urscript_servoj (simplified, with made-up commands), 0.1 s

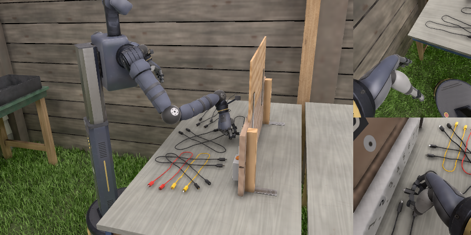R joints 18 35 -17 87 12 -99 156, 522 -450 50, 54 -6 -84, -66 -65 -37, 3, tips 18 34 106, 19 58 107, 6 46 61, -10 43 55, -22 42 50. L joints 21 92 -39 125 79 -50 50, 390 330 192, -27 -33 -90, -95 -9 31, 96, tips 15 12 123, 21 -106 124, 4 -106 125, -13 -107 122, -28 -104 102. Torso joints 781. Base. Camera -420 -1781 828, 38 84 -38, 90 -43 -5
right: servoj([0.3194, 0.6189, -0.2906, 1.5267, 0.2115, -1.7315, 2.7265])
right: rq_move(248)
right: set_thumb([0.018, 0.034, 0.106])
right: set_index([0.019, 0.058, 0.107])
right: set_middle([0.006, 0.046, 0.061])
right: set_ring([-0.010, 0.043, 0.055])
right: set_little([-0.022, 0.042, 0.050])
left: servoj([0.3688, 1.6002, -0.6874, 2.1748, 1.3721, -0.8660, 0.8675])
left: rq_move(0)
left: set_thumb([0.015, 0.012, 0.123])
left: set_index([0.021, -0.106, 0.124])
left: set_middle([0.004, -0.106, 0.125])
left: set_ring([-0.013, -0.107, 0.122])
left: set_little([-0.028, -0.104, 0.102])
set_torso([0.781])
set_base([0.000, 0.000, 0.0000])

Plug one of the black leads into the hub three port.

right: servoj([0.3528, 0.6116, -0.2878, 1.4710, 0.2064, -1.7093, 2.7177])
right: rq_move(255)
right: set_thumb([0.020, 0.043, 0.102])
right: set_index([0.020, 0.050, 0.103])
right: set_middle([0.006, 0.046, 0.063])
right: set_ring([-0.011, 0.043, 0.055])
right: set_little([-0.022, 0.042, 0.051])
left: servoj([0.3686, 1.6009, -0.6877, 2.1756, 1.3718, -0.8654, 0.8681])
set_base([0.000, 0.000, 0.0002])
